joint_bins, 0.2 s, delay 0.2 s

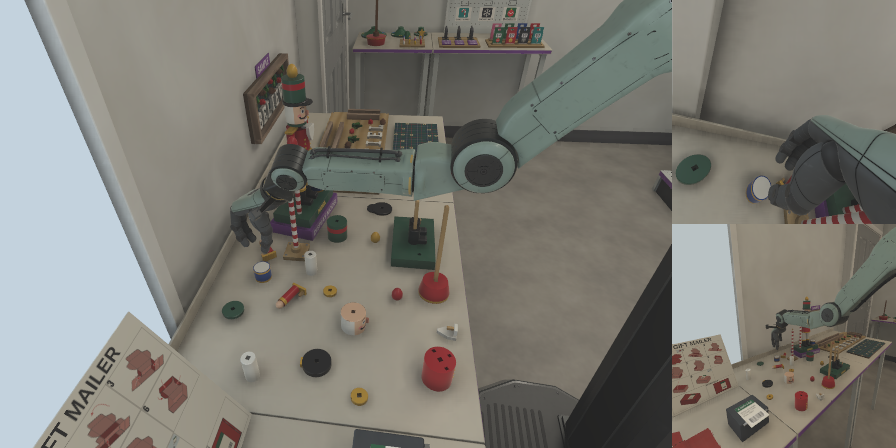R joints 1 35 53 -18 -54 30, 800 -46 116, 0 0 -100, 90 -43 0, 33, tips 19 30 149, 31 82 150, 9 83 150, -13 49 80. Torso joints 797. Base. Camera 443 652 739, 18 -77 -61, -98 -20 -3

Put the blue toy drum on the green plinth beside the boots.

128 128 129 128 127 128 74 128 128 128 128 128 128 128 128 128 128 128 128 113 128 128 128
